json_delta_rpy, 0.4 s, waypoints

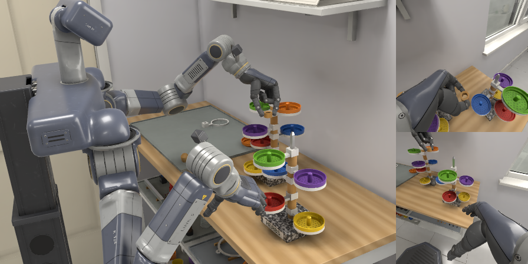R 322 -292 1072, -13 48 -87, 99 12 -8, 96, tips 15 -12 123, 21 106 124, 4 106 125, -13 107 122, -28 104 102. L 562 8 1170, -9 -46 -88, -98 19 0, 11, tips 16 -28 125, 16 -63 126, 6 -44 68, -10 -41 60, -21 -41 55. Base. Camera 6 -1150 1631, 26 89 -37, 95 -31 -7

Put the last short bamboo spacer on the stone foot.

{"right": {"position": {"x": -0.1, "y": -0.4, "z": -0.2}, "thumb": {"thumb_x": 0.0, "thumb_y": 0.1, "thumb_z": 0.0}}, "left": {"position": {"x": 5.4, "y": -139.7, "z": 13.9}, "rotation": {"roll": -0.2, "pitch": -0.2, "yaw": -21.7}, "grip": 0.00, "thumb": {"thumb_x": -0.2, "thumb_y": -6.0, "thumb_z": -1.2}, "index": {"index_x": 0.2, "index_y": 6.4, "index_z": -2.0}, "middle": {"middle_x": -0.1, "middle_y": 0.0, "middle_z": -0.3}, "ring": {"ring_x": -0.2, "ring_y": -0.4, "ring_z": -0.6}, "little": {"little_x": 0.4, "little_y": 0.0, "little_z": -0.7}}}
